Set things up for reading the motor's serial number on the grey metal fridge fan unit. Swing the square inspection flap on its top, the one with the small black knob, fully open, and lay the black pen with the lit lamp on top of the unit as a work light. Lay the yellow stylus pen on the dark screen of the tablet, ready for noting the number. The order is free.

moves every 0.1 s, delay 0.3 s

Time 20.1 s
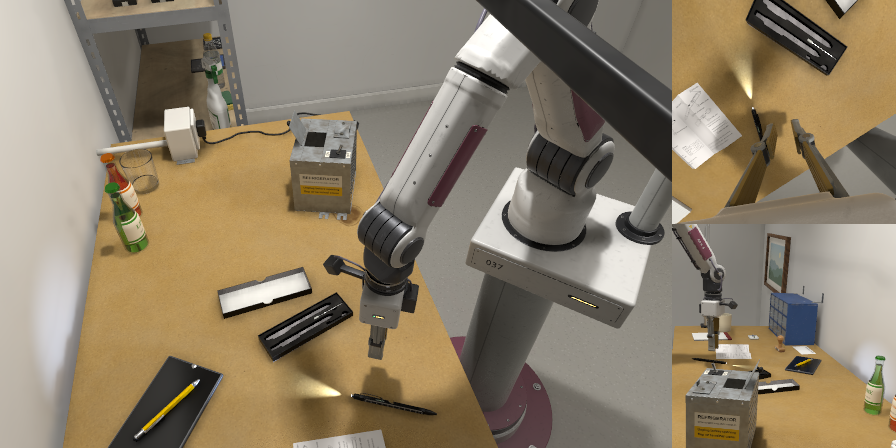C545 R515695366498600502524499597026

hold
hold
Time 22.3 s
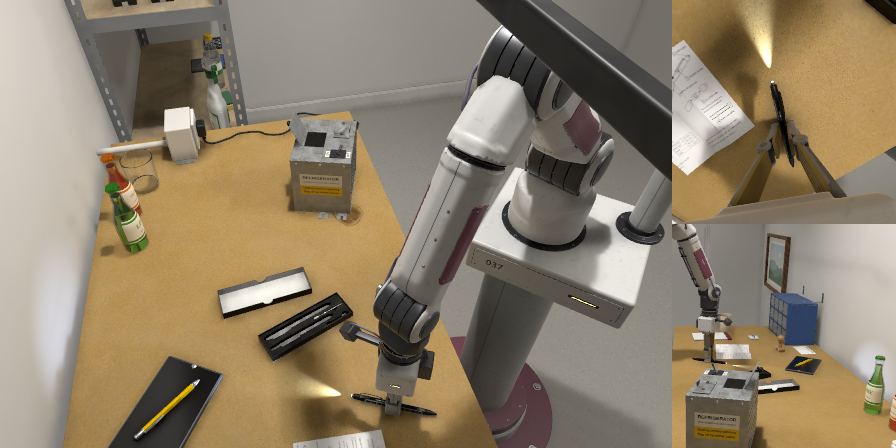C545 R521713351500600500525500597012

R500488502
R499474506500502500500
R496462519500507500500
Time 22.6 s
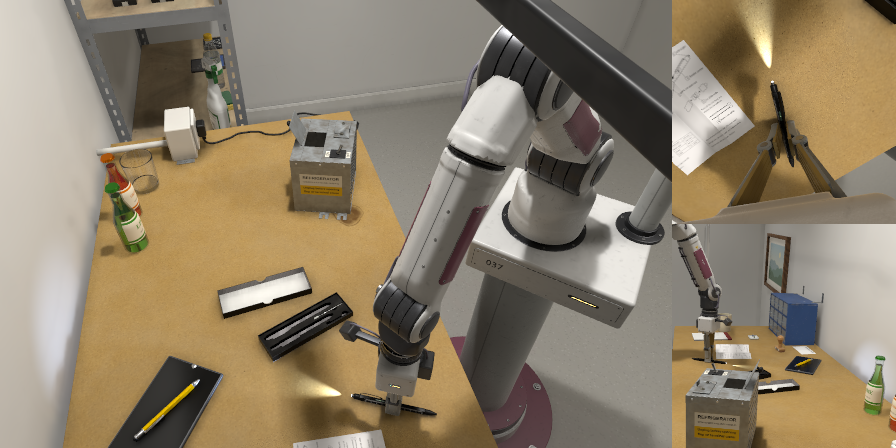C545 R521713351500600500525500597011

R493458533501512500500
R491458546501515501500
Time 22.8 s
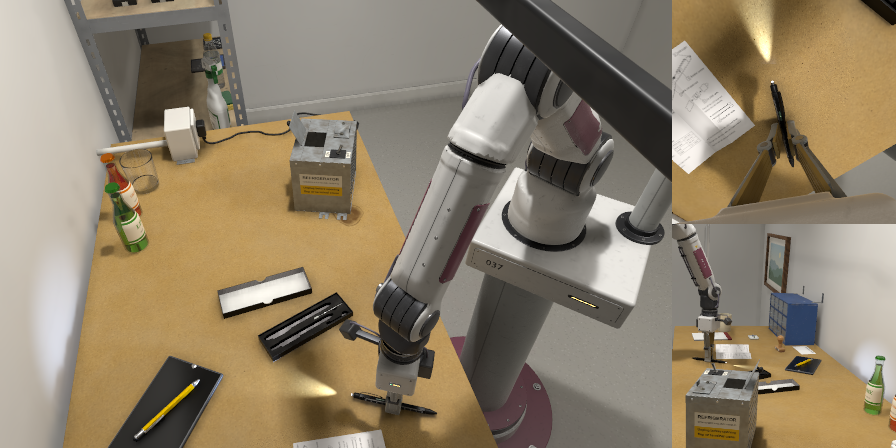C545 R521712351500600500525500597011

R489459552501517501500
R489462557501518501500
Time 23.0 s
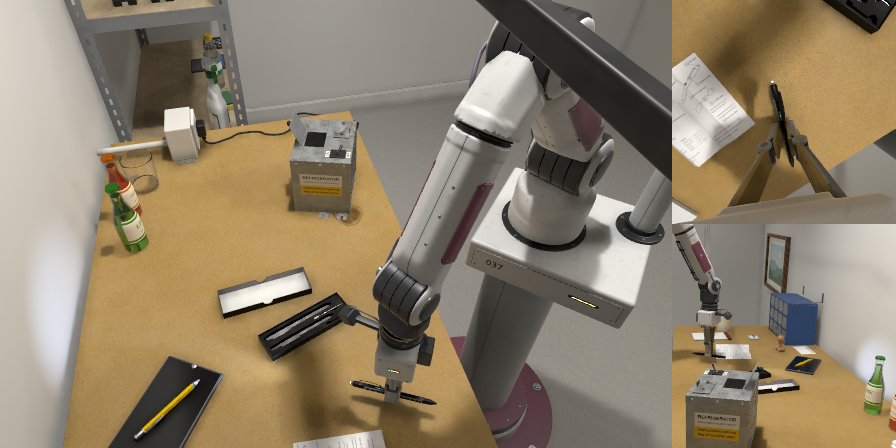C545 R520707353500600500527501596011

R488464558501518501500
R488466560501518501500
